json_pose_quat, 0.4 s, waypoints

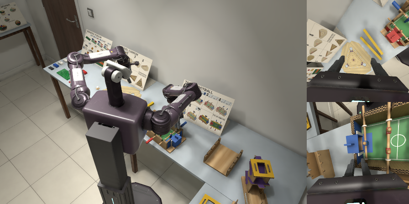R 446 -226 120, -31 -28 -91, 40 83 -39, 20. L 621 200 345, 36 -3 -93, -89 -31 -33, 81. Base. Camera -709 -481 1446, 69 26 -68, 33 -94 -2
{"right": {"position": [0.446, -0.226, 0.120], "rotation": [0.122, -0.234, -0.948, 0.176], "gripper": 0.020}, "left": {"position": [0.621, 0.200, 0.345], "rotation": [0.097, -0.793, 0.581, -0.154], "gripper": 0.081}, "base": [0.000, 0.000, 0.000]}

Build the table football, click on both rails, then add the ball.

{"right": {"position": [0.435, -0.320, 0.128], "rotation": [-0.073, -0.206, -0.972, 0.088]}, "left": {"position": [0.608, 0.198, 0.209], "rotation": [0.027, -0.901, 0.401, -0.165], "gripper": 0.046}}
